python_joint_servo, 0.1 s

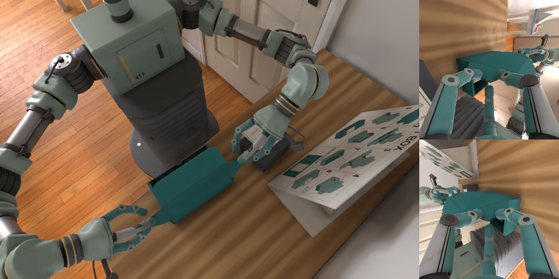R joints 92 58 -75 78 -73 95 -63, 544 -255 163, 8 81 -58, -50 -46 -73, 29, tips 0 -23 147, 19 11 147, -20 11 147. L joints 76 33 -48 91 -101 91 -30, 547 41 163, 6 -82 -57, 49 -47 73, 30, tips 0 23 147, 20 -11 146, -20 -11 146. Torso joints 205. Base. Camera 731 -140 804, -39 19 -90, 58 81 -7
right.servo_j([1.607, 1.009, -1.315, 1.366, -1.269, 1.659, -1.101])
right.gripper.move(0.029)
right.move_thumb(0.000, -0.023, 0.147)
right.move_index(0.019, 0.011, 0.147)
right.move_middle(-0.020, 0.011, 0.147)
left.servo_j([1.322, 0.571, -0.832, 1.591, -1.763, 1.593, -0.529])
left.gripper.move(0.030)
left.move_thumb(0.000, 0.023, 0.147)
left.move_index(0.020, -0.011, 0.146)
left.move_middle(-0.020, -0.011, 0.146)
torso.move(0.205)
base.move(0.000, 0.000, 0.000)

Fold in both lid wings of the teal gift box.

right.servo_j([1.572, 0.999, -1.304, 1.413, -1.259, 1.588, -1.055])
right.move_thumb(0.000, -0.022, 0.147)
right.move_index(0.020, 0.011, 0.147)
right.move_middle(-0.019, 0.012, 0.147)
left.servo_j([1.303, 0.542, -0.844, 1.602, -1.787, 1.559, -0.498])
left.move_index(0.020, -0.012, 0.146)
